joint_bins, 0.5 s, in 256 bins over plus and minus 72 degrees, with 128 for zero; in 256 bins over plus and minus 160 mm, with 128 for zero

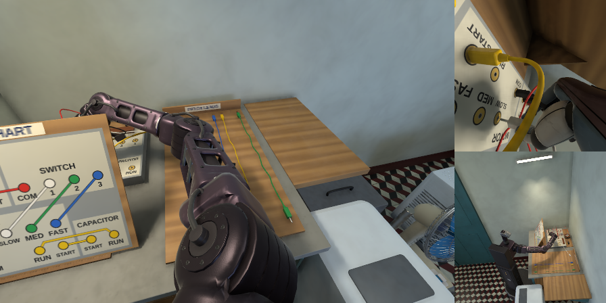R joints 53 63 -40 62 -65 58 62, 597 -424 81, 73 -11 -67, 17 98 3, 2, tips 15 28 104, 15 47 106, 6 38 52, -9 36 47, -18 35 43. Torso joints 576. Base. Head -80 42. Camera 65 -86 484, 13 -73 -67, -98 -17 0

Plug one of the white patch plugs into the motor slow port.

126 127 128 127 129 127 126 0 128 128 128 128 128 128 128 128 128 128 128 128 128 128 128 128 128 128 128 128 128
